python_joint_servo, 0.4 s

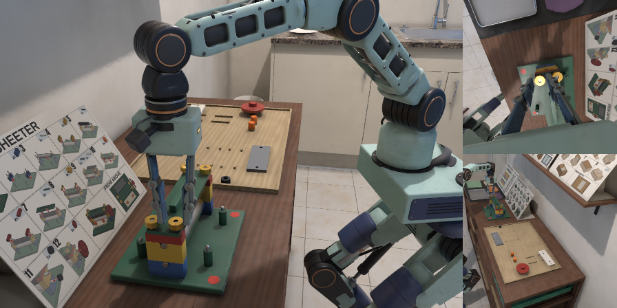R joints -29 45 -5 55 3 80 127, 595 278 161, 0 0 -100, 98 -22 0, 32. Torso joints 241. Base. Camera 552 863 548, -9 -90 -44, -100 10 -1
arm.servo_j([-0.501, 0.785, -0.088, 0.957, 0.061, 1.399, 2.222])
arm.gripper.move(0.032)
torso.move(0.241)
base.move(0.000, 0.000, 0.000)

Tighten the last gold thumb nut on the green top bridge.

arm.servo_j([-0.415, 0.783, 0.085, 0.957, -0.059, 1.400, 1.337])
